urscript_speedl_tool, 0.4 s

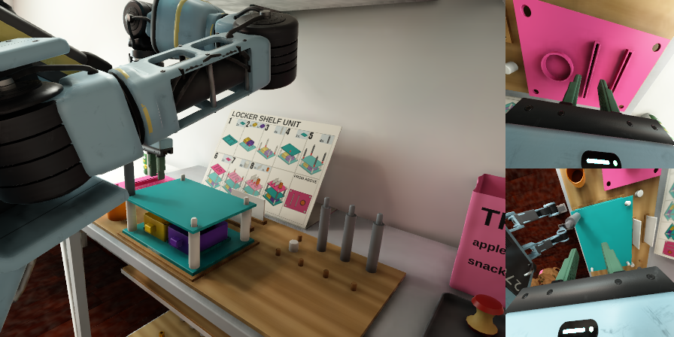R -218 134 740, -1 100 0, 64 0 77, 43. L -287 343 1021, 0 100 0, -77 0 64, 32. Base. Camera 417, 1 29 96, 100 -5 0

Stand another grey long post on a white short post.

speedl(in_tool([-0.217, 0.155, -0.007, 0.00, -0.01, 0.00]), a=5) # right
rq_move(155) # right
speedl(in_tool([0.000, 0.000, 0.000, 0.00, 0.00, 0.00]), a=5) # left
rq_move(181) # left
set_base([0.000, 0.000, 0.000])
